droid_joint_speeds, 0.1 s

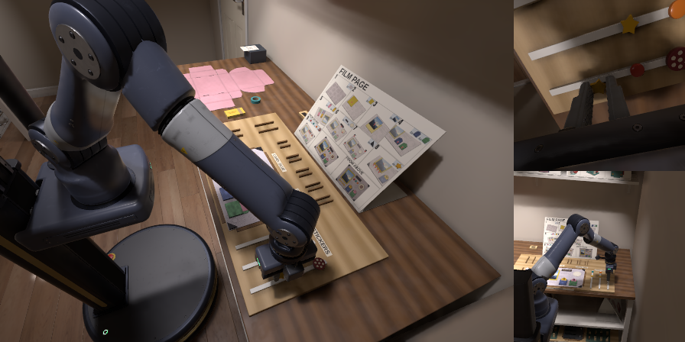R joints 45 54 71 0 55 44, 436 -381 57, 1 0 -100, 100 1 1, 19. Torso joints 502. Base. Camera 307 -550 594, 25 65 -72, 94 -35 1

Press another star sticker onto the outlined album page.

[-0.27, -0.42, 0.62, 0.00, -0.20, 0.27, 0.86, 0.000, 0.000, 0.000, 0.00]
